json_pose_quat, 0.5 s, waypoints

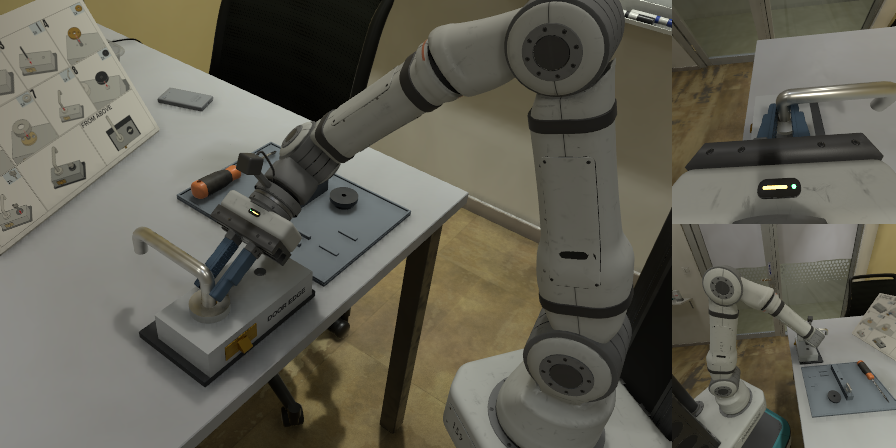R 491 -199 93, 73 47 -50, 54 -84 0, 18. Base. Camera 567 418 691, -28 -73 -62, -95 32 5
{"arm": {"position": [0.491, -0.199, 0.093], "rotation": [0.140, -0.830, -0.246, -0.480], "gripper": 0.018}, "base": [0.000, 0.000, 0.000]}

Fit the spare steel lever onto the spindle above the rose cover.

{"arm": {"position": [0.492, -0.200, 0.083], "rotation": [0.138, -0.830, -0.247, -0.481], "gripper": 0.000}}
